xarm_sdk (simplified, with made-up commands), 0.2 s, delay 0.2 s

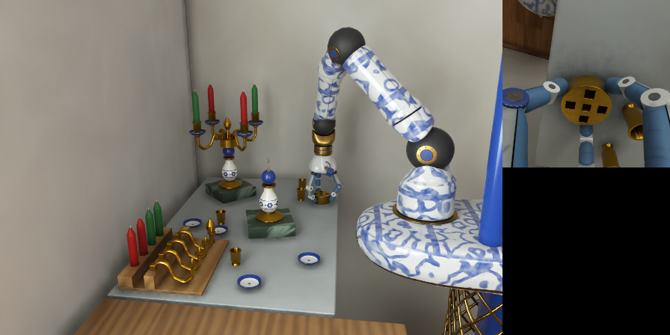R 341 -288 822, 1 0 -100, 98 -21 1, 56, tips 0 -33 147, 29 17 147, -35 21 146. Base. Camera 258 1178 1395, 21 -93 -30, -98 -21 -3
arm.set_servo_cartesian([341.4, -288.3, 821.6, 179.4, 0.2, 78.0])
arm.set_gripper_position(333)
arm.move_thumb(0.0, -33.1, 146.9)
arm.move_index(29.0, 16.8, 147.0)
arm.move_middle(-35.4, 20.5, 146.4)
base.move(0.0, 0.0, 0.0)

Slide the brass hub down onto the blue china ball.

arm.set_servo_cartesian([343.2, -286.9, 833.2, 179.4, 0.2, 78.0])
arm.set_gripper_position(222)
arm.move_thumb(0.0, -16.2, 140.4)
arm.move_index(7.1, 3.6, 136.8)
arm.move_middle(-13.3, 7.9, 139.1)
base.move(0.0, 0.1, 0.0)
